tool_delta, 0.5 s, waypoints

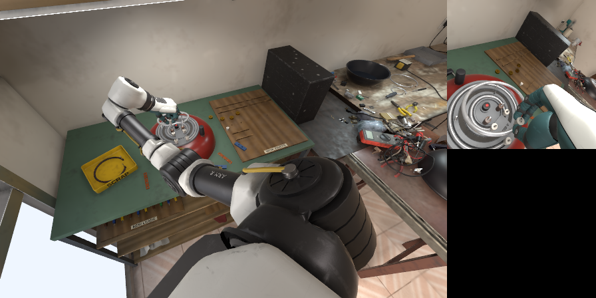R -221 516 566, -2 100 6, 80 -2 60, 5, tips 15 38 123, 23 58 125, 6 58 124, -10 43 56, -22 42 51. Base. Head -51 51. Camera 732, 0 78 63, 100 0 0

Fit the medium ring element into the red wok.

R502504529499502503495t501513495i498491496m500493497r500500500l501499501 B500500500
